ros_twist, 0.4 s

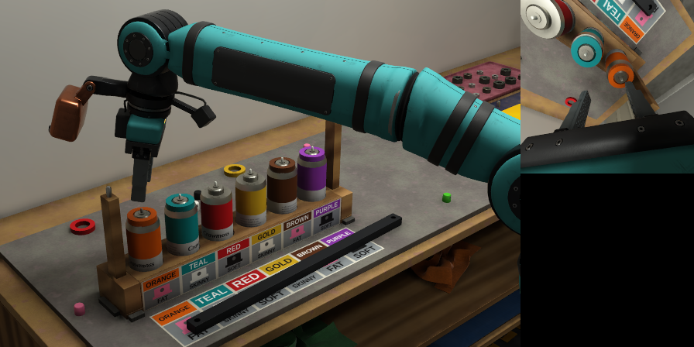R 771 104 193, 14 9 -99, -55 84 0, 57. Base. Camera 29 897 738, 49 -75 -44, -84 -55 -1

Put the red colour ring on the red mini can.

twist: {linear: {x: 0.172, y: -0.120, z: -0.069}, angular: {x: -0.09, y: 0.11, z: 0.12}}
gripper: {position: 0.067}
cmd_vel: {linear: {x: 0.000, y: 0.000}, angular: {z: 0.000}}
